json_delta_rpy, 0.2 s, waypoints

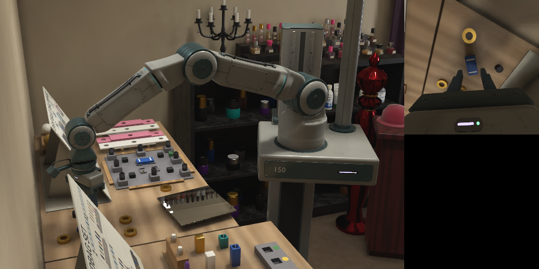R 384 -594 61, 0 0 -100, -59 -81 0, 42. Base. Camera 1555 -168 760, -93 -9 -37, -9 100 0

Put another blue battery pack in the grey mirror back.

{"arm": {"position": {"x": 0.0, "y": -1.1, "z": -38.7}, "rotation": {"roll": 0.0, "pitch": 0.0, "yaw": 4.6}}, "base": {"forward": 0.4, "left": 0.0, "turn_left": 0.0}}
